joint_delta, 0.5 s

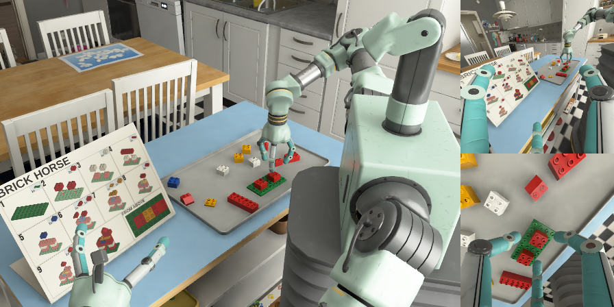R joints 13 98 -40 127 -121 75 47, 275 -462 894, -1 0 -100, -84 55 1, 62, tips 0 -39 147, 34 20 147, -34 20 147. L joints 33 39 2 93 -96 109 -155, 486 233 1116, 11 -98 -14, -91 -16 38, 142, tips 0 82 147, 71 -41 147, -71 -41 147. Torso joints 398. Base. Camera 203 729 1676, 15 -83 -54, -98 -19 1

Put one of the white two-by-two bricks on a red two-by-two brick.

R525384576294466636342500t500500500i500500500m500500500 L500500500500500500500500 B500500500
